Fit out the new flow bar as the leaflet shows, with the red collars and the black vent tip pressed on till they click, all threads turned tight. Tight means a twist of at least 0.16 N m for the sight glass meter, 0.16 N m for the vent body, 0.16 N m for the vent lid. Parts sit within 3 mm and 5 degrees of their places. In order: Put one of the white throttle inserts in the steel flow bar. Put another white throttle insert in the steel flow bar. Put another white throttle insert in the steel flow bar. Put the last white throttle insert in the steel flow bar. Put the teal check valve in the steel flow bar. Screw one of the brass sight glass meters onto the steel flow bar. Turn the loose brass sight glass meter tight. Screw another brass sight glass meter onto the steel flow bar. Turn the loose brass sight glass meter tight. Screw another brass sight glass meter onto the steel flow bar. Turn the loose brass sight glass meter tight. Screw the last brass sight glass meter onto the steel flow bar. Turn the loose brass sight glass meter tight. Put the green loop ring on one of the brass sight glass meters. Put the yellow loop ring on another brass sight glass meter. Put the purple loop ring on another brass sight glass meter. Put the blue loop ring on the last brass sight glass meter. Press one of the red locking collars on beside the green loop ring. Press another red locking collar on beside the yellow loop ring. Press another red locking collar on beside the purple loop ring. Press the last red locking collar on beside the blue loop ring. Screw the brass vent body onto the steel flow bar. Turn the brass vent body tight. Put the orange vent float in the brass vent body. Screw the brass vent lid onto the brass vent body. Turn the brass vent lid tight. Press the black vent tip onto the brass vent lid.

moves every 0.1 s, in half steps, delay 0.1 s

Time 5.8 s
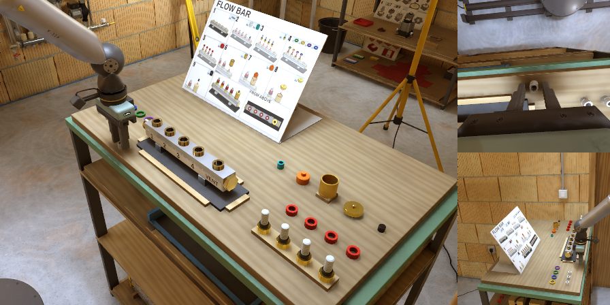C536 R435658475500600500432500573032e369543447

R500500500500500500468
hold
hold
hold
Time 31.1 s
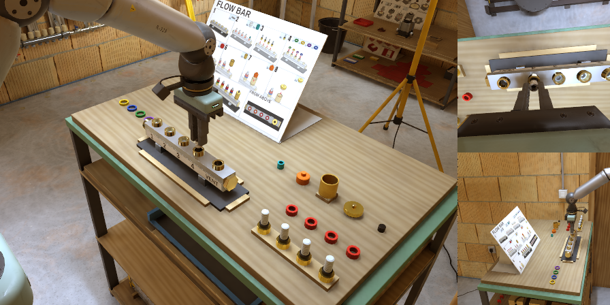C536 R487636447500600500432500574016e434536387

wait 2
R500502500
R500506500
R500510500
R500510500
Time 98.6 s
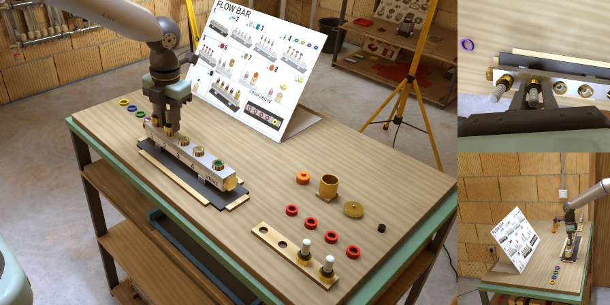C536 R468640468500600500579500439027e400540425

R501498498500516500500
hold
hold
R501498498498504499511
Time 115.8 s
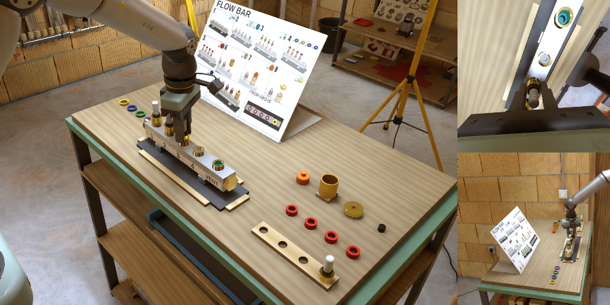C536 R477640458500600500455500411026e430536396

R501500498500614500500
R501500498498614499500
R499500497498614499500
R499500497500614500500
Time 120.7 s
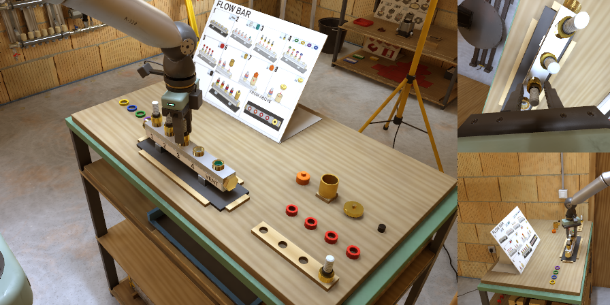C536 R477640457500600499519501598038e415535410

R500500500500386500500
R498498499500386500500
R500500500499386502500
R500500500499388502500
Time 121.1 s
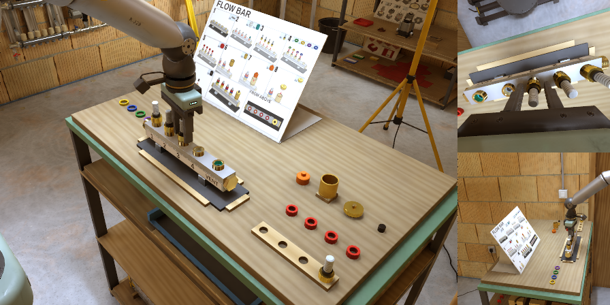C536 R477640457500600500437500578038e419534406

R502500501500386500500
R500500500500386500500
R498500499500386500500
R500502500499386502500
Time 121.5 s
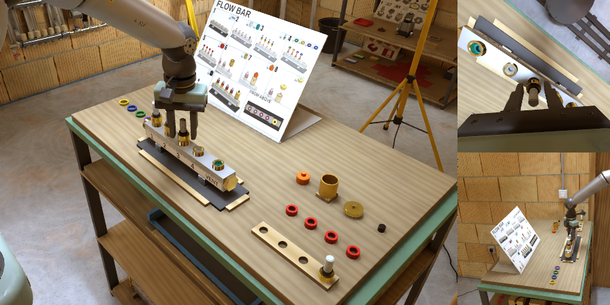C536 R477640457500600499400500502038e424535401

R500500500499386502500
R500500500502386501500
R500500500502386501500
R500500500500388500500
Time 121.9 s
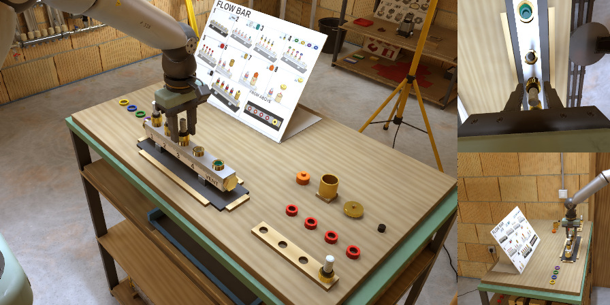C536 R477640457500600500434500425038e428535397

R500500500500388500500
R500500500500386500500
R500500500500386500500
R500500500500394500500e516506484
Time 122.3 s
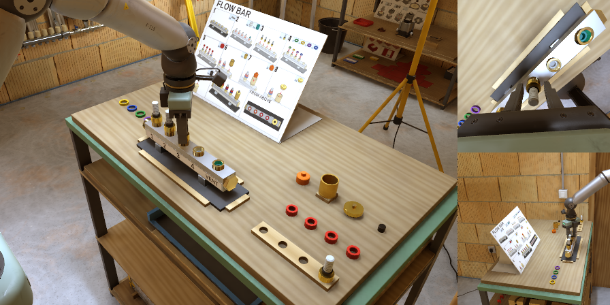C536 R477640457500600499514499401038e433537393

R501500498500408500500
R500500500500428500500
R500500500499448502500
R500500500499470502500
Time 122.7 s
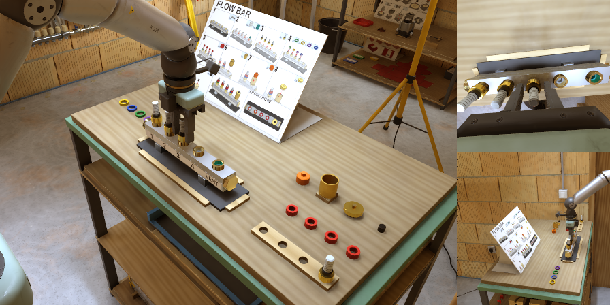C536 R477640457500600499570499429038e436538389

R500500500502488501500
hold
hold
hold
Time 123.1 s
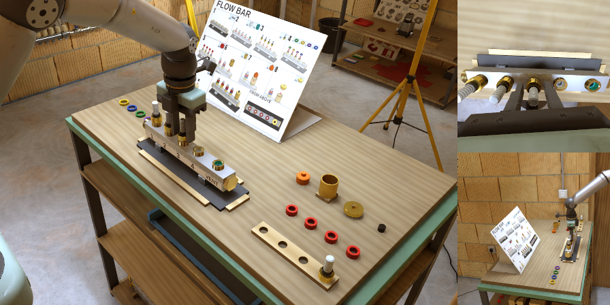C536 R477640457500600500576500436038e437538388

hold
hold
R500504500
hold
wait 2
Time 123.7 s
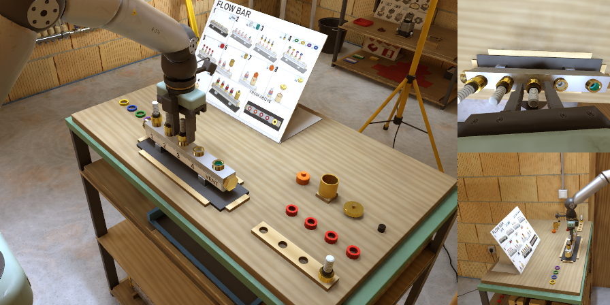C536 R477640457500600500576500435038e437539388

R499500502500500500462
hold
R500500500
hold
R500500500500526500500
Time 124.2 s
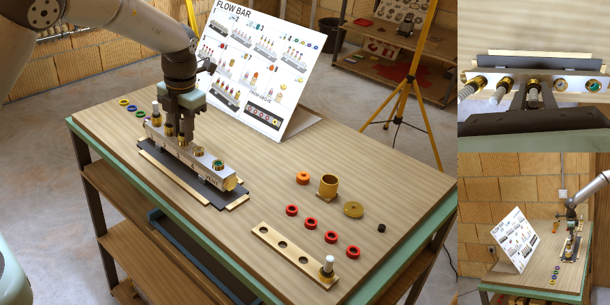C536 R477640457500600500576500435027e437539388

R500500500500572500500
R500500500500604500500
R500500500498612499500
R500500500498614499500
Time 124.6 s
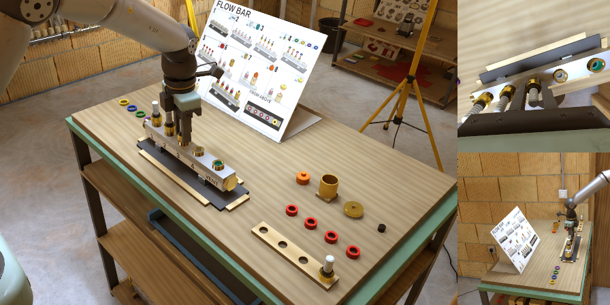C536 R477640457500600500539500408027e434537391

R500500500500614500500
R500500500500614500500
R501500498498614499500
R501500498498614499500
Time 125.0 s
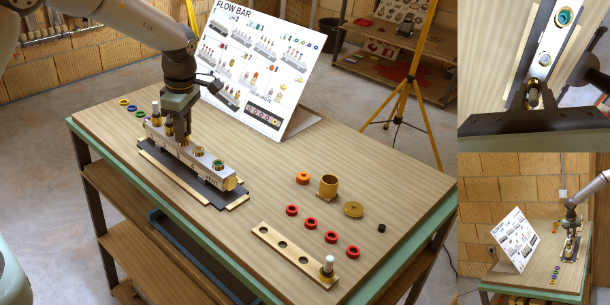C536 R477640458500600500455500411027e429536396

R501500498500614500500
R499498497500614500500
R499498497498614499500
R499498497498614499500
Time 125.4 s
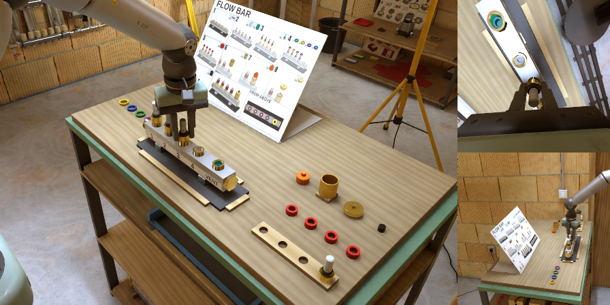C536 R477640458500600500403500476027e425535400

R499498497500614500500
R499498497500614500500
R499498497499614502500
R499498497499614502500
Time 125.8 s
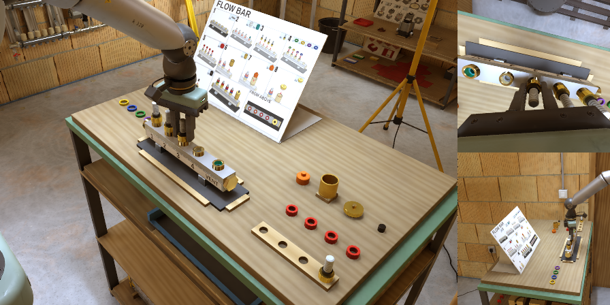C536 R477640458500600500419500559027e421535404

R496498499500614500500
R496498499500614500500
R496498499499614502500
R496498499499614502500
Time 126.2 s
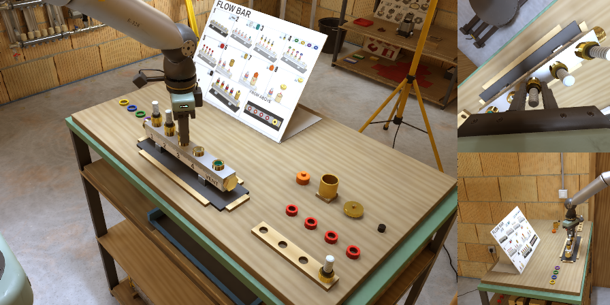C536 R478641457500600500493500600027e417535408

R498498499500614500500
R498498499500614500500
R498498499500614500500
R497498501500614500500
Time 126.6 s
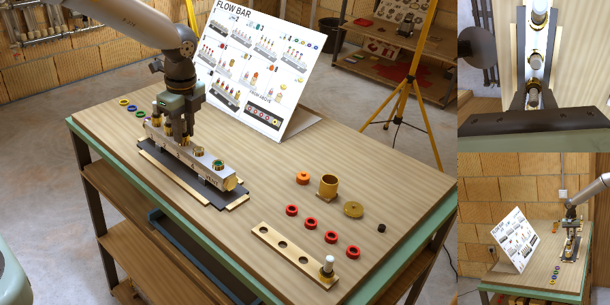C536 R477641457500600500571500570027e413536413

R497498501500614500500
R497498501500614500500
R497496501500614500500
R499496502500606500500
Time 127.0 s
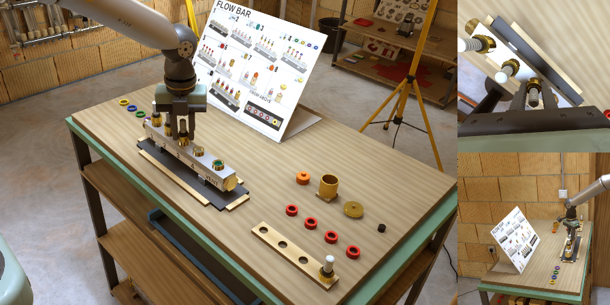C536 R477641457500600500600500491027e409537418

R500496500500594500500
R498498499500574500500
R498498499500554500500
R500498500500534500500
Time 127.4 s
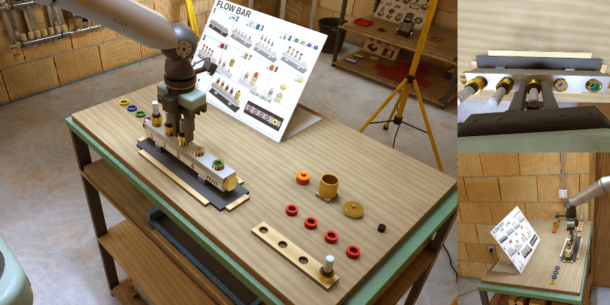C536 R477640457500600500572500430027e405539423

R500498500500516500500
hold
hold
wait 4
R498498499500502500512
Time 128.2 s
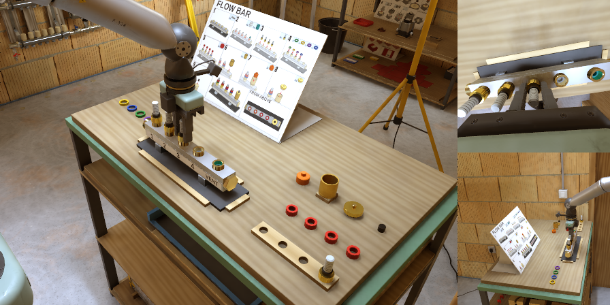C536 R477640457500600500561500421026e404540424

hold
hold
hold
R500482500500490500500
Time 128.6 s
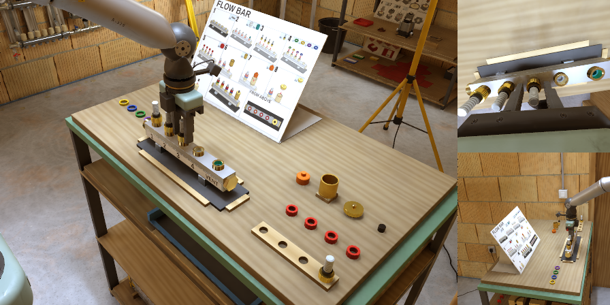C536 R477640457500600500561500420038e404540424

R500448500500472500500
R503426499500450500500
R503420497500428500500
R517432480499414502500
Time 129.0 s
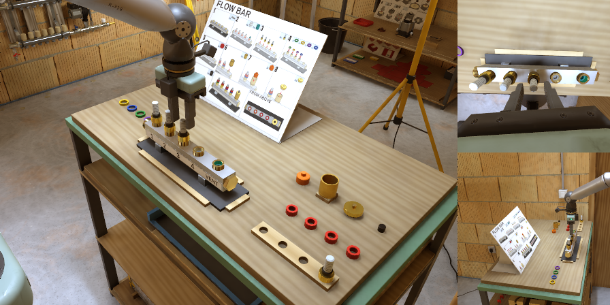C536 R477628457500600500580500441038e403536419

R541454452500412500500
R563476428500412500500
R575492413500410500500
R581504406500410500500
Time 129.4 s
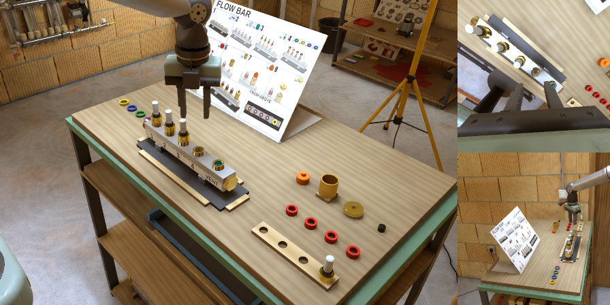C536 R485620448500600500600500495038e408532409

R581510404500410500500
R581514404500410500500
R579518406500410500500
R581520406500410500500
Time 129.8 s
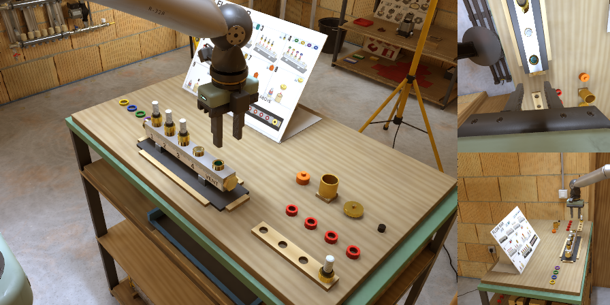C536 R505622424500600500575500566038e421534402

R579522406500410500500
R579524406500410500500
R579526406500410500500
R578530408500410500500
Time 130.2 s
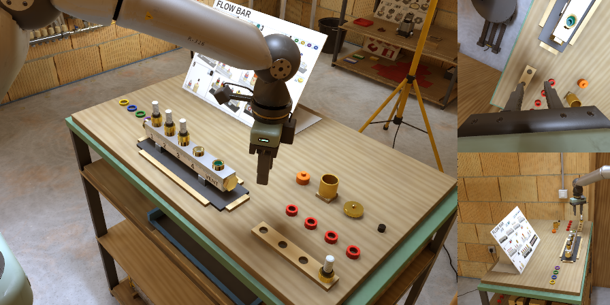C536 R523627403499600500517500599038e436539394

R578532408501410498500
R578536410501416498500
R575540411498428499500
R564544426500444500500
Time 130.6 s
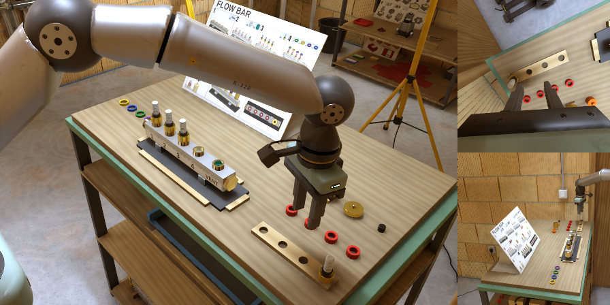C536 R540634383499600500454500589038e451549383

R544542447501460498500
R524530470501476498500
R510514489
hold
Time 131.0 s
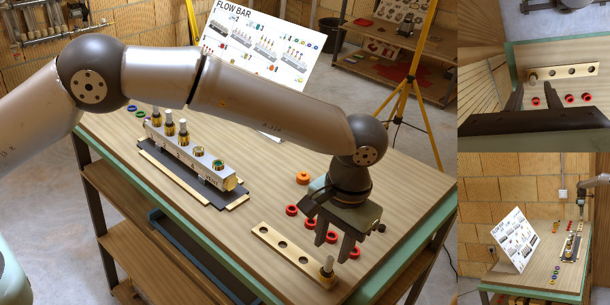C536 R548642373499600500433500574038e461559375

hold
hold
hold
R501500503
hold
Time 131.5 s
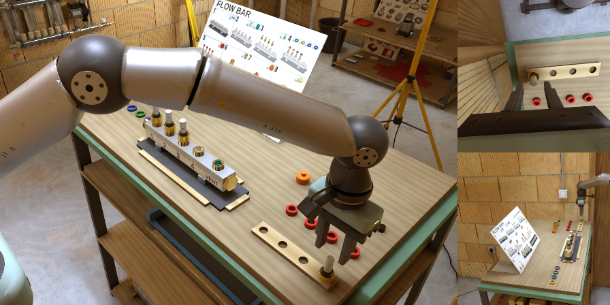C536 R548642373500600500433500574038e461560375

R499500502500498500500
hold
R500500500
hold
R501512498
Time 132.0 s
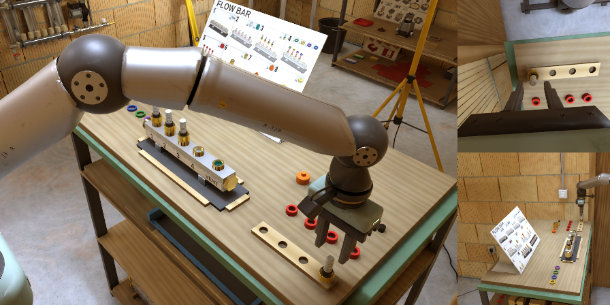C536 R548642373500600500432500573038e461560375

R501534498
R500552500
R500558500
R500554500e511520510
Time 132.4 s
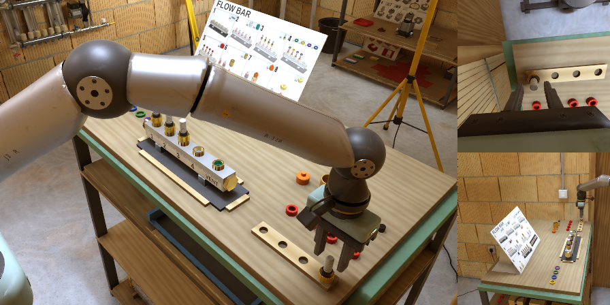C536 R548649373500600500432500574038e462562375

R501544498
R500528500
hold
hold
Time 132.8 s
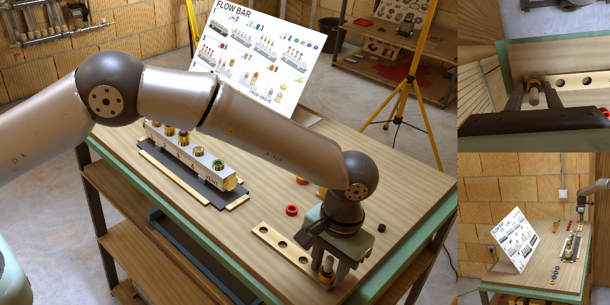C536 R548658373500600500432500573038e465565376

R500498500500500500462
R500500500
hold
hold
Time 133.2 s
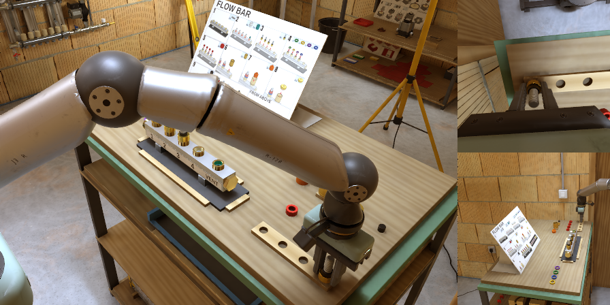C536 R548658373500600500432500573027e465566376

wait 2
R499472502500478500500
R495446509500450500500
R474434529500422500500
R452440558500400500500
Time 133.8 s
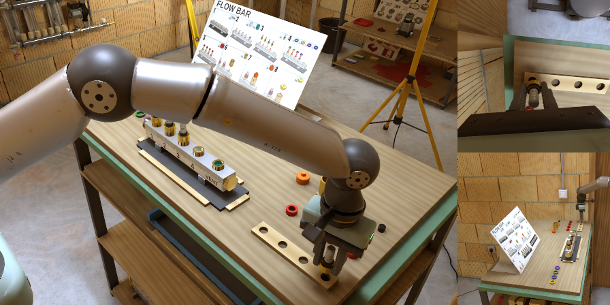C536 R547651374500600500416500554027e463563375

R435448578500392500500
R427458588500390500500
R424466593499390502500
R423472595499390502500
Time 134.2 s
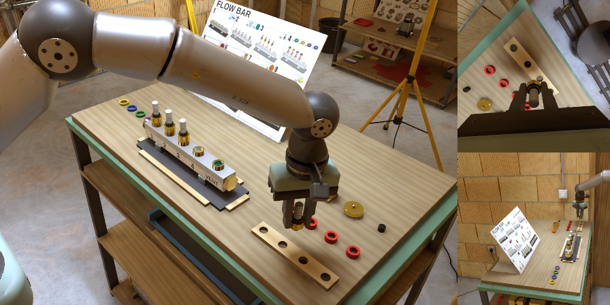C536 R533640392500600500403500475027e452549376

R421476594500390500500
R421480594502390501500
R421482594501390503500
R423486595499390502500
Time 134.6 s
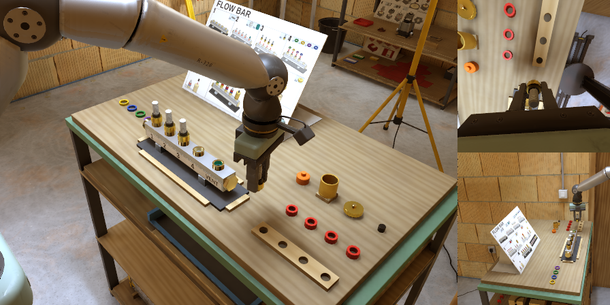C536 R516635413500600500454500411027e442540378

R421490596500390500500
R421494596502392501500
R422498592502404501500
R425506587500420500500
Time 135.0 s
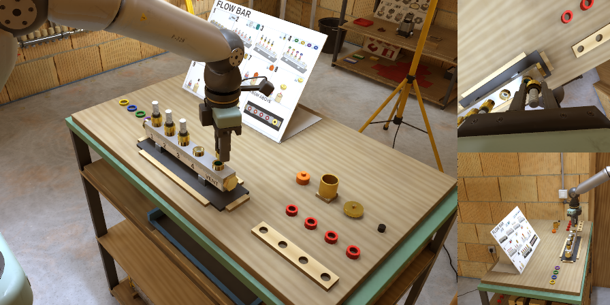C536 R498634434500600500535500406027e436536380

R441516571499442502500
R461522548499462502500
R482516522502480501500
R494504504
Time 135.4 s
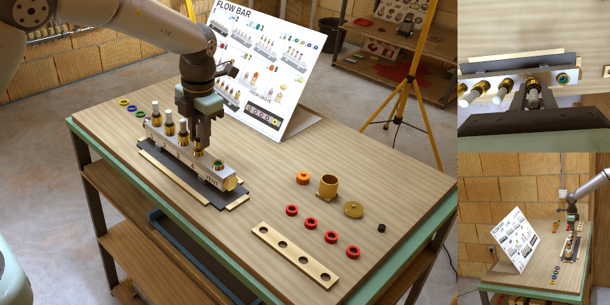C536 R487637447500600499568500427027e436537385

hold
hold
R500502500e510506495
R500506500e514508490
